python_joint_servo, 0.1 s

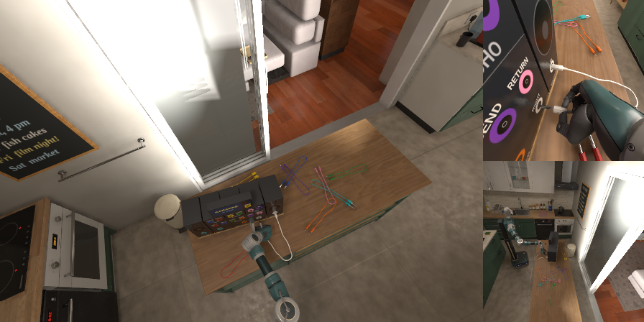R joints 47 68 -49 64 -139 71 -46, 554 -657 899, 56 -9 -83, -48 -84 -24, 2, tips 16 34 106, 19 57 108, 7 45 62, -10 43 56, -22 42 51. Torso joints 708. Base. Camera 232 -494 2213, 49 -23 -84, -61 -78 -14
arm.servo_j([0.814, 1.185, -0.851, 1.126, -2.430, 1.238, -0.808])
arm.gripper.move(0.002)
arm.move_thumb(0.016, 0.034, 0.106)
arm.move_index(0.019, 0.057, 0.108)
arm.move_middle(0.007, 0.045, 0.062)
arm.move_ring(-0.010, 0.043, 0.056)
arm.move_little(-0.022, 0.042, 0.051)
torso.move(0.708)
base.move(0.000, 0.000, 0.000)

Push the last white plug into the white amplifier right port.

arm.servo_j([0.831, 1.166, -0.852, 1.094, -2.439, 1.238, -0.822])
arm.gripper.move(0.000)
arm.move_thumb(0.017, 0.041, 0.103)
arm.move_index(0.020, 0.049, 0.104)
arm.move_middle(0.007, 0.044, 0.063)
arm.move_ring(-0.011, 0.043, 0.056)
arm.move_little(-0.022, 0.042, 0.050)
